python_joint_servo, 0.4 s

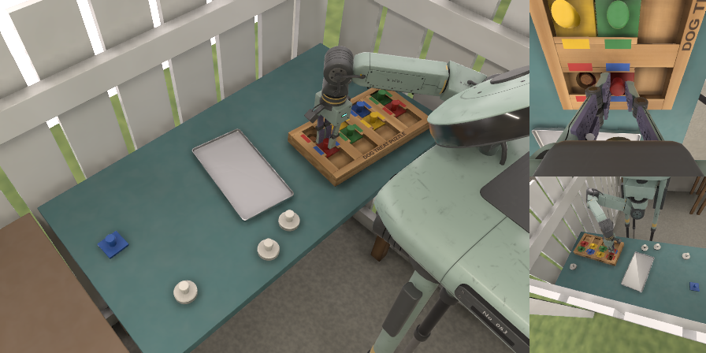R joints 83 107 -73 125 -66 94 -44, 576 -103 66, 0 0 -100, -100 2 0, 21. Torso joints 568. Base. Camera -24 569 996, 50 -38 -78, -61 -80 0
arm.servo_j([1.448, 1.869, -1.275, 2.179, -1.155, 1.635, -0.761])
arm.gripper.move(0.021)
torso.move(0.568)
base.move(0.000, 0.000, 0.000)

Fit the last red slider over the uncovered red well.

arm.servo_j([1.322, 1.877, -1.343, 2.019, -1.202, 1.634, -0.805])
arm.gripper.move(0.016)
